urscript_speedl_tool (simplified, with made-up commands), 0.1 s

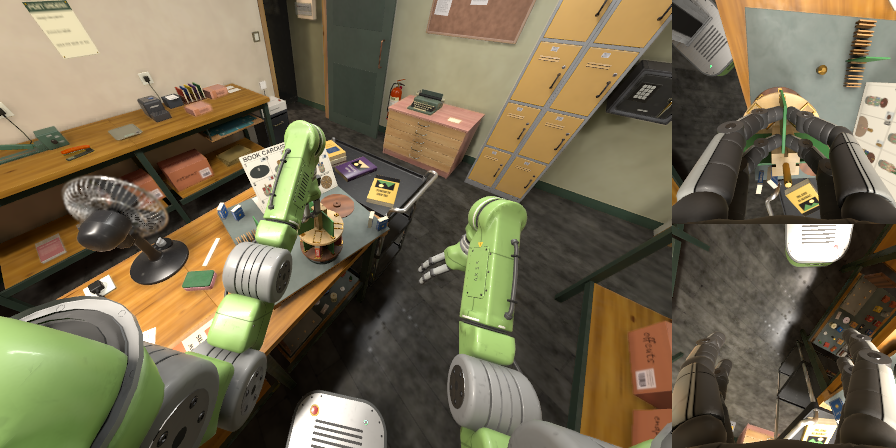R 319 578 306, 0 100 0, -98 0 17, 126, tips 18 -74 147, 18 74 147, -18 74 147, -18 -74 147. L -100 509 494, -11 99 2, -61 -8 78, 0, tips 19 7 146, 18 -7 146, -18 -8 146, -18 7 146. Base. Head 10 48. Camera 792, 0 75 67, 100 0 0

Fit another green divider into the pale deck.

right: speedl(in_tool([0.000, 0.000, 0.000, 0.00, 0.00, 0.00]), a=5)
right: rq_move(0)
right: set_thumb([0.000, 0.000, 0.000])
right: set_index([0.000, 0.000, 0.000])
right: set_middle([0.000, 0.000, 0.000])
right: set_ring([0.000, 0.000, 0.000])
left: speedl(in_tool([-0.004, 0.013, -0.002, 0.06, -0.06, 0.00]), a=5)
left: rq_move(255)
left: set_thumb([0.000, 0.000, 0.000])
left: set_index([0.000, 0.000, 0.000])
left: set_middle([0.000, 0.000, 0.000])
left: set_ring([0.000, 0.000, 0.000])
set_base([0.000, 0.000, 0.00])
set_head([0.00, 0.00])
